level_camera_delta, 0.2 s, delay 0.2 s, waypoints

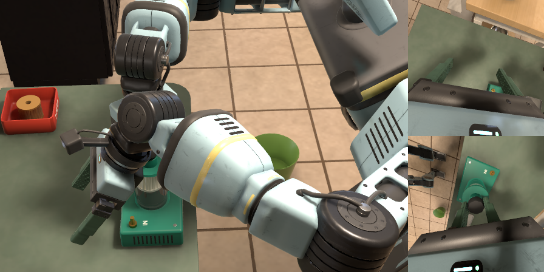R -107 803 849, 0 100 0, -82 0 -58, 35. L -192 733 644, -57 82 -8, -13 0 99, 100. Base. Camera 1786, 0 67 74, 100 0 0

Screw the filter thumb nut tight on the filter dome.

R501500500498603500493 L500500500 B500500500
